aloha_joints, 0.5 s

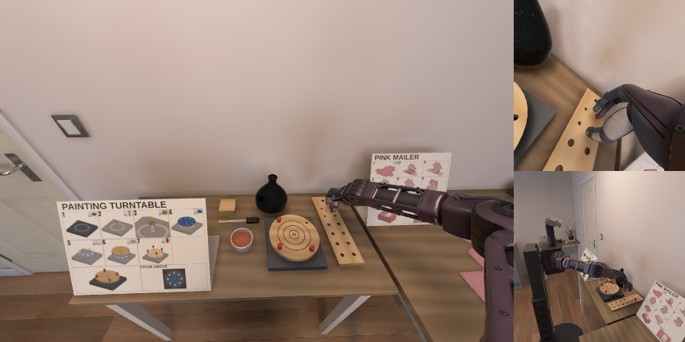R joints 90 54 -119 84 58 -34 58, 585 -309 104, 0 1 -100, 100 -8 0, 27, tips 13 19 105, 20 59 106, 5 59 105, -8 34 54, -19 34 48. Torso joints 731. Base. Camera 137 -6 644, 78 -2 -62, -3 -100 0
[1.569, 0.943, -2.077, 1.458, 1.010, -0.593, 1.017, 0.34, 0.013, 0.019, 0.105, 0.020, 0.059, 0.106, 0.005, 0.059, 0.105, -0.008, 0.034, 0.054, -0.019, 0.034, 0.048, 0.731, 0.000, 0.000, 0.000]

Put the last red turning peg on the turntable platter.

[1.378, 0.726, -1.996, 0.855, 1.595, -0.428, 0.357, 0.34, 0.012, 0.019, 0.105, 0.020, 0.060, 0.105, 0.005, 0.059, 0.105, -0.008, 0.034, 0.055, -0.018, 0.032, 0.050, 0.731, 0.000, 0.000, 0.000]
